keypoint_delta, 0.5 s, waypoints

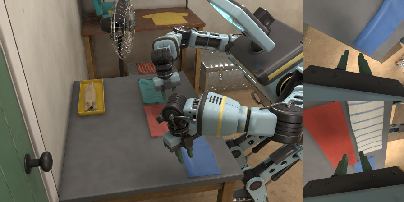R 73 690 1104, 20 97 -13, 97 -18 15, 33. L 102 686 740, 19 98 5, 85 -19 49, 28. Base. Camera 1554, -1 53 85, 100 2 0

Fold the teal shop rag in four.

R538489570470500509483510512 L515489496477506504485499491 B500500500
